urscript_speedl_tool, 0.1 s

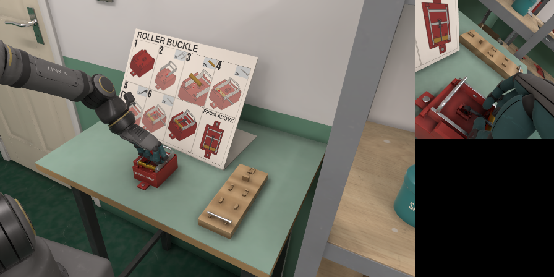R -137 522 643, 7 99 15, 86 2 -52, 7, tips 15 26 90, 15 55 91, 5 37 62. Base. Camera 573, 0 58 82, 100 0 0

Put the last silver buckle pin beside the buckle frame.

speedl(in_tool([0.008, -0.001, -0.034, 0.00, 0.00, 0.00]), a=5)
rq_move(228)
set_thumb([0.000, -0.011, 0.010])
set_index([0.000, 0.000, 0.000])
set_middle([0.000, 0.000, 0.000])
set_base([0.000, 0.000, 0.00])
